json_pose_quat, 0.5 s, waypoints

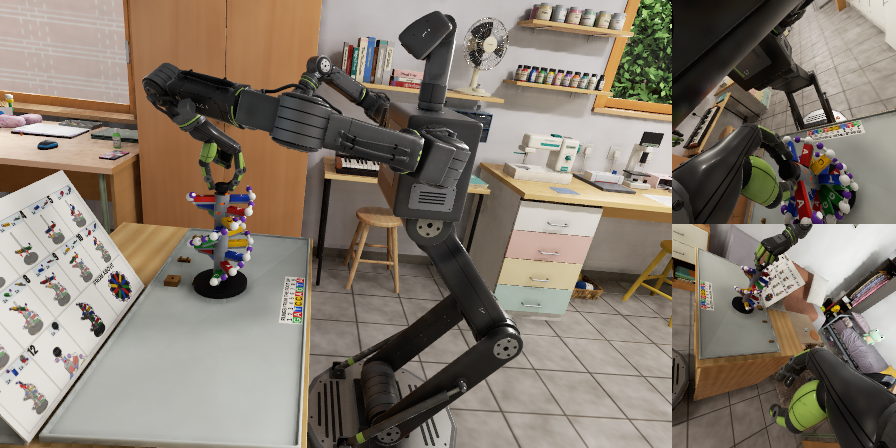R 359 -335 307, 0 0 -100, 71 70 0, 32, tips 15 23 124, 24 70 126, 6 70 125, -10 40 66, -21 39 60. L 491 167 260, 0 0 -100, 90 43 0, 24, tips 13 -26 124, 25 -64 126, 6 -66 126, -10 -43 56, -22 -41 51. Base. Camera 322 1056 547, -9 -92 -37, -99 5 11
{"right": {"position": [0.359, -0.335, 0.307], "rotation": [0.001, -0.385, -0.923, 0.002], "gripper": 0.032, "thumb": [0.015, 0.023, 0.124], "index": [0.024, 0.070, 0.126], "middle": [0.006, 0.070, 0.125], "ring": [-0.010, 0.040, 0.066], "little": [-0.021, 0.039, 0.060]}, "left": {"position": [0.491, 0.167, 0.260], "rotation": [0.001, -0.536, -0.844, -0.001], "gripper": 0.024, "thumb": [0.013, -0.026, 0.124], "index": [0.025, -0.064, 0.126], "middle": [0.006, -0.066, 0.126], "ring": [-0.010, -0.043, 0.056], "little": [-0.022, -0.041, 0.051]}, "base": [0.000, 0.000, 0.000]}

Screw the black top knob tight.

{"right": {"position": [0.359, -0.334, 0.308], "index": [0.024, 0.071, 0.126], "ring": [-0.010, 0.040, 0.065], "little": [-0.021, 0.039, 0.059]}, "left": {"position": [0.490, 0.168, 0.259], "rotation": [0.001, -0.035, -0.999, 0.001], "gripper": 0.039, "thumb": [0.014, -0.019, 0.124], "index": [0.023, -0.074, 0.126], "middle": [0.006, -0.075, 0.125], "ring": [-0.010, -0.041, 0.061], "little": [-0.021, -0.039, 0.056]}}
